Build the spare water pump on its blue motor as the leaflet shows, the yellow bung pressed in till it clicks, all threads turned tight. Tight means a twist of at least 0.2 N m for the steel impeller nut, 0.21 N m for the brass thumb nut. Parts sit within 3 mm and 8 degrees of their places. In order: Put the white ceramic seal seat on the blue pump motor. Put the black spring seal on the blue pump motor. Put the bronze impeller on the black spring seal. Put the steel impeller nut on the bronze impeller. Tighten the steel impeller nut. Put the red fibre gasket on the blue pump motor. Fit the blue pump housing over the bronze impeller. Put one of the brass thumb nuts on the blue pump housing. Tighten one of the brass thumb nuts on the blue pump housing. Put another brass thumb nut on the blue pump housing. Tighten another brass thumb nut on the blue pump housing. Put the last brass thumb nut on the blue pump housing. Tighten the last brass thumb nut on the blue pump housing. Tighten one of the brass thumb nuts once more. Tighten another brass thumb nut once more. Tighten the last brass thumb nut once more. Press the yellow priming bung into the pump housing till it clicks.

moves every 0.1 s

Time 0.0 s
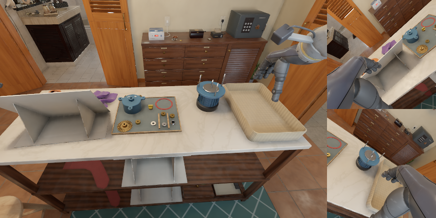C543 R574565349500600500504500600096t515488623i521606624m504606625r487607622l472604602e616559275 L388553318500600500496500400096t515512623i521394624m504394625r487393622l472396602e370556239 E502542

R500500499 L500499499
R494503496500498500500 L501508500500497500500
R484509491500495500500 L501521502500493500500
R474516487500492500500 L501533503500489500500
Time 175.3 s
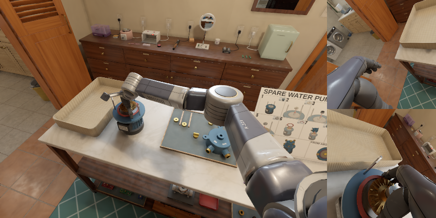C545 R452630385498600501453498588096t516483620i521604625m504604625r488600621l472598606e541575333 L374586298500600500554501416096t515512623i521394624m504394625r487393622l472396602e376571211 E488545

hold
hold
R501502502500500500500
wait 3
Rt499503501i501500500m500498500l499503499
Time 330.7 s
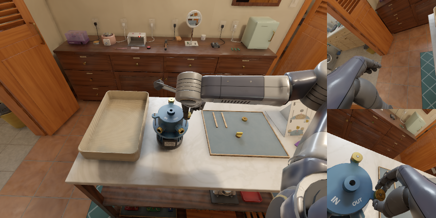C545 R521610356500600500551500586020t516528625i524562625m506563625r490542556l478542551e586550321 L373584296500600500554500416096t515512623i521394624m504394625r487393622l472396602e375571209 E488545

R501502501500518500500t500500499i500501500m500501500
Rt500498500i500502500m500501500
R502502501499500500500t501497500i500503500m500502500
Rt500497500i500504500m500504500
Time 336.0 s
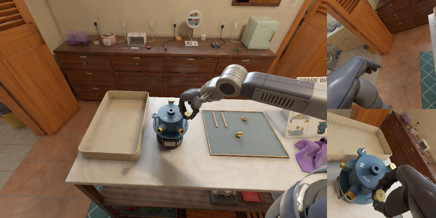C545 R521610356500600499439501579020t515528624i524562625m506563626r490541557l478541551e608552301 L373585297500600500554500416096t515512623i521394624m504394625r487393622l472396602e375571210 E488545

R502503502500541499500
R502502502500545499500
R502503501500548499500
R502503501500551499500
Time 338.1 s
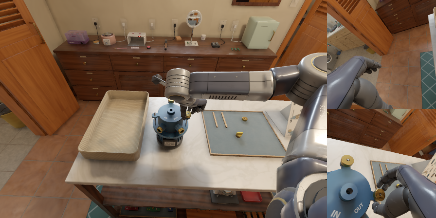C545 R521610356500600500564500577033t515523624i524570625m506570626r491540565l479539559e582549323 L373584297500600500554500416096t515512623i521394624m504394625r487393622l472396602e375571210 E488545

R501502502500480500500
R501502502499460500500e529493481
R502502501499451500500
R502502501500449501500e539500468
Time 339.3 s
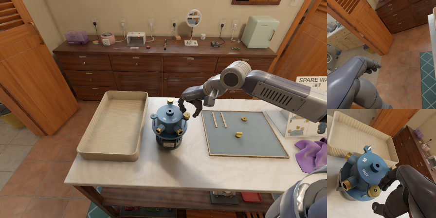C545 R521611356501600500413501549032t515523624i522568625m506571626r491540566l479539559e607562300 L372585296500600500554500416096t515512623i521394624m504394625r487393622l472396602e374572208 E488545

R496502497499453500500i504503501e485517520
R501502501499449500500i503502500e476515527
R503502504499448501500
R503504505498448500500i499500500e464499533
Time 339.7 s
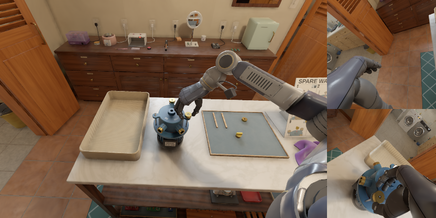C545 R521611356500600501402500478033t515523624i526571626m506570626r491540566l479539559e600571313 L373586297500600501554501416096t515512623i521394624m504394625r487393622l472396602e376572210 E488545

R502504504498448499500i498499500e460493533
R500501503499451499500i498499500e459488530
R500501501499469500500
R500501500
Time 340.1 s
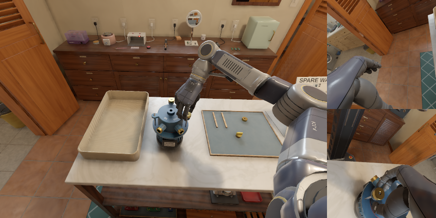C545 R521610355499600500436499423032t515523624i524570626m506570625r491540566l479539559e585568322 L373585296500600500554500416096t515512623i521394624m504394625r487393622l472396602e375571209 E488545

hold
R502501501500500499500t500505500i500495500m500496500
Rt500506500i500494500m500495500
Ri500494500m500494500
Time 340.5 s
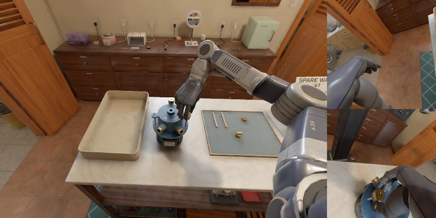C545 R521610356500600500437500422025t515527625i524566626m506567626r491540566l479539559e584568324 L373584296500600500554501416096t515512623i521394624m504394625r487393622l472396602e375571209 E488545

Ri500494500m500495500
Rt500499500i500499500m500494500
Rt500505499i499497499m500498499
Rt501511497i499496498m500497498r499500498l500500498
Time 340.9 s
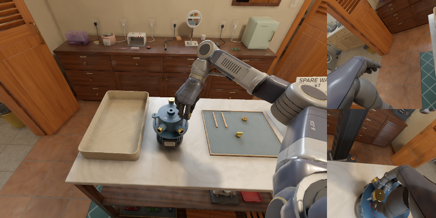C545 R521610356500600500437500423022t515527625i524564626m506564626r491540566l479539559e584568324 L373584297500600500554500416096t515512623i521394624m504394625r487393622l472396602e375571210 E488545

Rt501513496i499495498m500496497r500500497
R500502503500503500500r500500497l501500497
R500502502500522500500t500511497i499493498m500494497r500500497
R500502502500542500500t500512497r500500497l501501498e536500476
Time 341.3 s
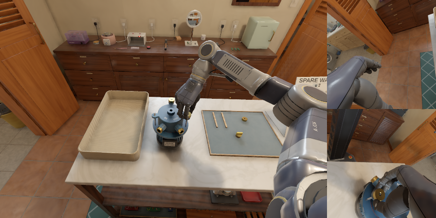C545 R521610356501600500427501432020t515529624i524563625m506564625r490540562l479539556e587569321 L373585296500600500554500416096t515512623i521394624m504394625r487393622l472396602e375571209 E488545

R501502502501550500500t500513497m499493498r500500497l500500498
R501502502501551500500r500500497l500500498e538494468
R501502503500552501500t501513497l500500498e533487468
R500502503500551501500r500501498l500501498
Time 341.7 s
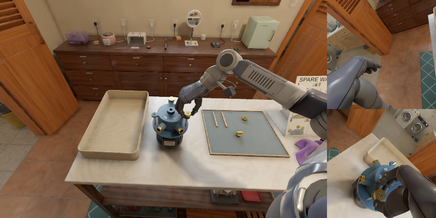C545 R521610356501600500400501503020t514529624i524563625m506564625r490540559l479539554e603568308 L373584297500600500554500416096t515512623i521394624m504394625r487393622l472396602e375571210 E488545

R500502503501546501500e517461478
R501502503501541501500
R501502503500538501500r499501499l500501499e501450490
R501502503500537501500e495464498
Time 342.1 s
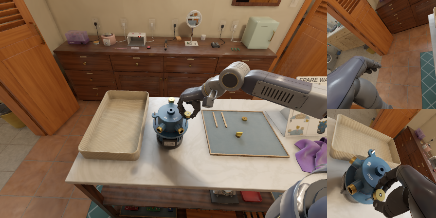C545 R521610356501600500422501562020t514528624i524562625m506564625r490541558l479541552e608553301 L373584297500600500554501416096t515512623i521394624m504394625r487393622l472396602e375571210 E488545

R501502503500535501500e494489505
R501502503500536501500r500501499l500501499e491506513
R501502503500541500500e482503523
R501502503500545500500
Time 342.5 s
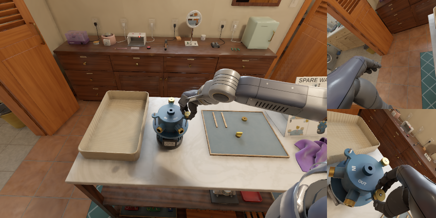C545 R520610356500600500467500594020t514529624i524562625m506564625r490542556l478542551e605553305 L373584297500600500554501416096t515512623i521394624m504394625r487393622l472396602e375571210 E488545

R501502503500549500500e461485536
R501502503500552500500
R501502503500553499500e446491539
R501502503499549499500t503510497i499496499m500495498r500501500e447489532
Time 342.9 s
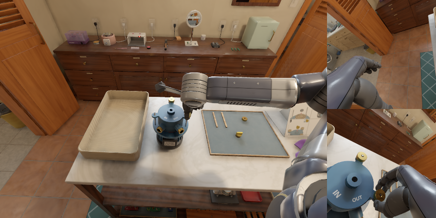C545 R521610356499600500541500591020t513528624i524562625m506564625r490542556l478542551e589551320 L373584297500600500554501416096t515512623i521394624m504394625r487393622l472396602e375571210 E488545

R501502502499531499500t501504500i500499500m500498500
Rt500499500i500501500m500501500r500499500
Rt501498500i500503500m500502500r500499500
Rt501497500i500504500m500503500
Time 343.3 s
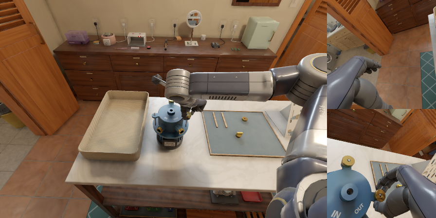C545 R521610356500600500564500577024t513526625i524563625m506565626r490542556l478542551e582550323 L373584297500600500554500416096t515512623i521394624m504394625r487393622l472396602e375571210 E488545

Rt501496500i500505500m500504500
Rt501497500i500504500m500504500r500500503l500498504
Rt501499500i500503500r500499504l500499503
Rr500499507l501498505
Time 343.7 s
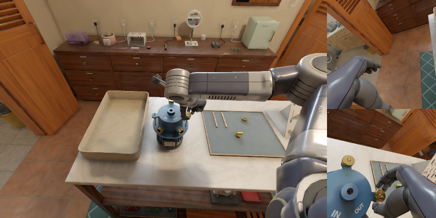C545 R521610356500600500564500577032t514523625i524569625m506570626r490541559l478541554e581550324 L373584297500600500554500416096t515512623i521394624m504394625r487393622l472396602e375571209 E488545

Rm501500500l500500503
R501502502500497500500r500500504l500500503e497491500
R501502502500479500500l500500502e513489491
R501502502500459500500r500500502
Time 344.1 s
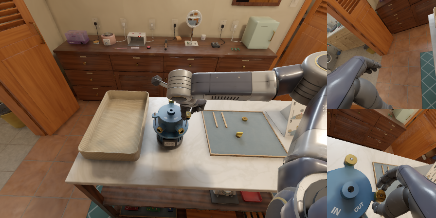C545 R521610356501600500553500585032t515523625i524569625m507570626r490541565l478540558e585548321 L373584296500600500554500416096t515512623i521394624m504394625r487393622l472396602e375571209 E488545

R502502501500450501500e540497471
R502502501499448501500l501500501
R501501501500452500500e533503470
R500501502500456501500e523497474
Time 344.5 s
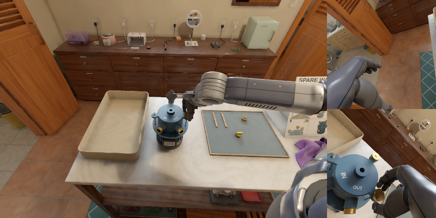C545 R521611356501600500482501598032t515523625i523571625m507570626r490541566l479540559e602551308 L373584297500600500554501416096t515512623i521394624m504394625r487393622l472396602e374571210 E488545

R497502501500458501500i501499500l500499501
R495502500500460502500
R494502497499461502500
R497502499499462500500i502502501e502518500
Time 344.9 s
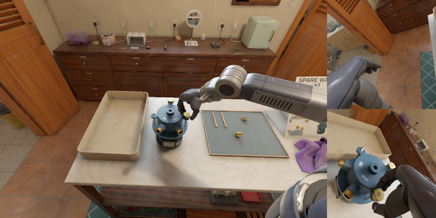C545 R520611356501600500429500571031t515523625i524569625m507570626r490541566l479539560e608556301 L372585296500600500554500416096t515512623i521394624m504394625r487393622l472396602e374572209 E488545

R500502501499462500500e498516505
R502503503499460501500
R503503504500455500500e485518519
R503503503500450500500i499500500e478509526
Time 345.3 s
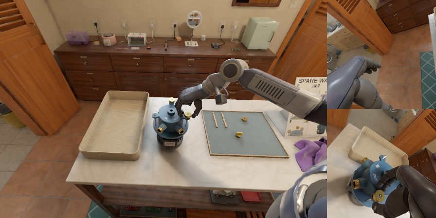C545 R521611356500600500401500517032t515523625i524570626m507570626r490541566l479539560e605568306 L373585297500600500554501416096t515512623i521394624m504394625r487393622l472396602e375572210 E488545

R501503503500448500500
R501503502500448499500e464498534
R501503501500448499500
R501502501500451499500e459490529
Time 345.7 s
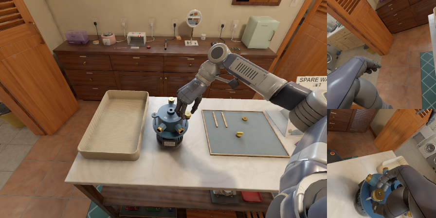C545 R521610355499600500418499442032t515523625i523570626m507569625r490541566l479539560e591569319 L373584296500600500554500416096t515512623i521394624m504394625r487393622l472396602e375571209 E488545

R501502502500469499500m500501500
hold
hold
Rt500505500i500494500m500496501
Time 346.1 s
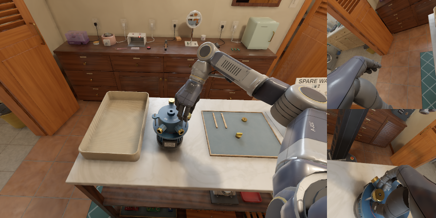C545 R521611356499600500437500422032t515523625i523570626m507570625r490541566l479539560e584569323 L373586296500600500554500416096t515512623i521394624m504394625r487393622l472396602e375572209 E488545

R501502503500500499500t500506500m500495500
Rt500506500i500493500m500499500
Rt500501499i500493499
Rt500503499i500497499m500497499
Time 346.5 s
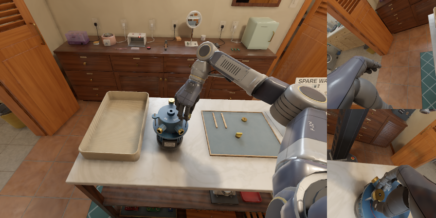C545 R521611356500600500437500422025t515527625i524564626m507569626r490541566l479539560e584569324 L373586297500600500554500416096t515512623i521394624m504394625r487393622l472396602e375572209 E488545

Rt501508498i499496498m499494498r500500499l500500499
Rt501513497i499494498m499492498r500500497l501500497
Rt501514496i499493498m499491497
R501502503500504500500m500493498r500500497l501501497
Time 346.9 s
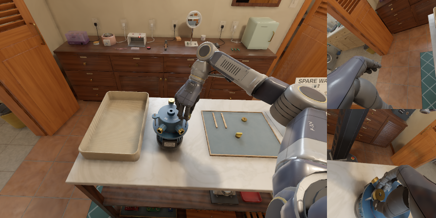C545 R521611356500600500436500423022t515529624i524563625m506568625r490540563l479539557e584569324 L373585297500600500554500416096t515512623i521394624m504394625r487393622l472396602e375572209 E488545

R501502503500522500500r500500497l501500497e520499488
R501502503500541500500t501512497m500492497r500500497l500500498
R501503503500551500500t503512497r500500497l500500498e541499469
R501503504501554500500t505514496r500500497l500500498
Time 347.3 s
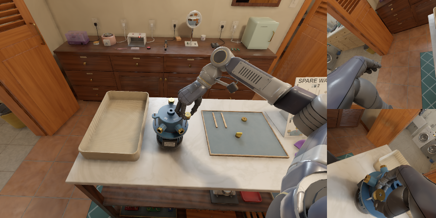C545 R521611356501600500404501473020t514529624i524563625m507565624r490540560l479539554e596571315 L373585297500600500554501416096t515512623i521394624m504394625r487393622l472396602e375572210 E488545

R500502503501553500500t504511497m499496499l500501498e535483467
R500502503500551500500t502512497i498493498r500501498l500501498
R500502502500546501500e517461478
R501502504501542501500t503512497r499501499l500501499
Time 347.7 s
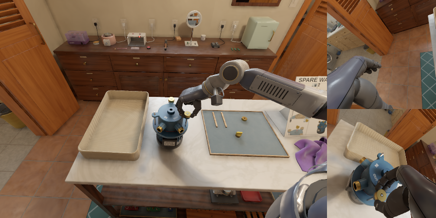C545 R520610355501600499410501544019t513530624i525561625m506566625r491541557l479540552e607561304 L373584297500600501554501416096t515512623i521394624m504394625r487393622l472396602e375571211 E488545

R502502506501539501500t505513497m500495499r499501499
R502502508501537500500e495463498
R502503506500536500500e492483506
R503503505500537500500t500512497m500495498r500501499l500501500e491504513
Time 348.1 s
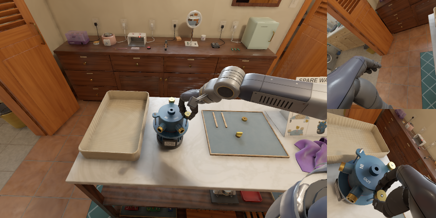C545 R520611356500600499446501584018t517530624i523560625m506565625r490542557l478541551e608551302 L373585297500600500554500416096t515512623i521394624m504394625r487393622l472396602e375571211 E488545

R504502505501541499500e482502522
R504502504501545499500e472489529
R503503504500549499500e461484536
R504503504500551499500t499512496e451487539
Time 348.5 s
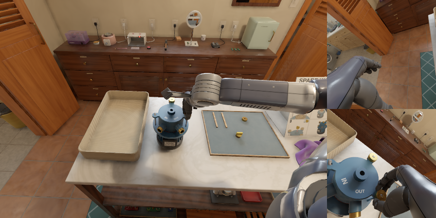C545 R520611356499600500512501599018t516530624i523560625m506565625r490543556l478542551e599551312 L373585297500600500554500416096t515512623i521394624m504394625r487393622l472396602e375571210 E488545

R504502503500553498500e447491538
R504502503500549498500t499509498i500497500m500496499e449494532
R504502502500531498500t500503500i500499500m500499500
Rt500499500i500501500m500501500
